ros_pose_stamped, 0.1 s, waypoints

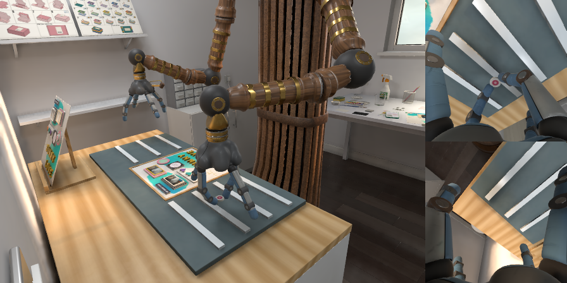R 522 -429 156, 0 -1 -100, 100 0 0, 195, tips 0 -110 179, 146 0 158, 0 109 178, -146 0 158. L 642 338 72, 0 0 -100, -100 -1 0, 22, tips 0 20 179, 135 0 166, 0 -22 179, -135 0 166. Base. Camera 1046 874 505, -55 -75 -36, -79 60 -6
right_pose: {position: {x: 0.5223, y: -0.4291, z: 0.1564}, orientation: {x: 0.706, y: 0.708, z: -0.001, w: 0.003}}
right_gripper: {position: 0.1954}
right_thumb: {thumb_x: 0.0000, thumb_y: -0.1098, thumb_z: 0.1793}
right_index: {index_x: 0.1459, index_y: -0.0002, index_z: 0.1578}
right_middle: {middle_x: -0.0003, middle_y: 0.1095, middle_z: 0.1783}
right_ring: {ring_x: -0.1456, ring_y: 0.0000, ring_z: 0.1576}
left_pose: {position: {x: 0.6421, y: 0.3381, z: 0.0720}, orientation: {x: -0.709, y: 0.705, z: -0.001, w: 0.002}}
left_gripper: {position: 0.0221}
left_thumb: {thumb_x: 0.0000, thumb_y: 0.0199, thumb_z: 0.1790}
left_index: {index_x: 0.1350, index_y: 0.0000, index_z: 0.1661}
left_middle: {middle_x: 0.0000, middle_y: -0.0218, middle_z: 0.1792}
left_ring: {ring_x: -0.1354, ring_y: 0.0001, ring_z: 0.1663}
base: {forward: 0.0000, left: 0.0000, turn_left: 0.000}

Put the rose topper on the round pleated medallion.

right_pose: {position: {x: 0.5224, y: -0.4293, z: 0.1562}, orientation: {x: 0.707, y: 0.708, z: 0.005, w: 0.007}}
right_thumb: {thumb_x: 0.0000, thumb_y: -0.1097, thumb_z: 0.1793}
right_index: {index_x: 0.1451, index_y: -0.0002, index_z: 0.1582}
right_ring: {ring_x: -0.1457, ring_y: 0.0000, ring_z: 0.1575}
left_pose: {position: {x: 0.6341, y: 0.2410, z: 0.0774}, orientation: {x: -0.709, y: 0.705, z: 0.001, w: 0.003}}
left_gripper: {position: 0.0079}
left_thumb: {thumb_x: 0.0000, thumb_y: 0.0163, thumb_z: 0.1779}
left_index: {index_x: 0.1353, index_y: 0.0000, index_z: 0.1655}
left_middle: {middle_x: 0.0000, middle_y: -0.0181, middle_z: 0.1771}
left_ring: {ring_x: -0.1356, ring_y: 0.0001, ring_z: 0.1661}
base: {forward: -0.0001, left: -0.0004, turn_left: 0.000}
